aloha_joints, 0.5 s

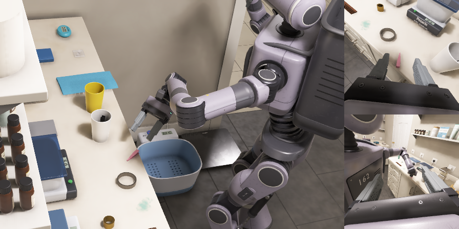R joints 49 33 -6 122 -53 76 -39, 303 -112 391, -19 98 -7, 92 20 33, 94. L joints 92 64 -113 124 -136 115 139, 375 448 83, 15 80 -58, 98 -18 1, 58. Torso joints 379. Camera -231 1797 1374, 27 -73 -63, -89 -44 12
[1.602, 1.125, -1.966, 2.163, -2.376, 2.002, 2.421, 0.62, 0.852, 0.581, -0.105, 2.133, -0.933, 1.320, -0.679, 1.00, 0.379]

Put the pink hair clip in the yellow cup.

[1.618, 1.108, -2.034, 2.157, -2.398, 1.997, 2.451, 0.62, 0.862, 0.582, -0.107, 2.130, -0.931, 1.320, -0.673, 1.00, 0.377]
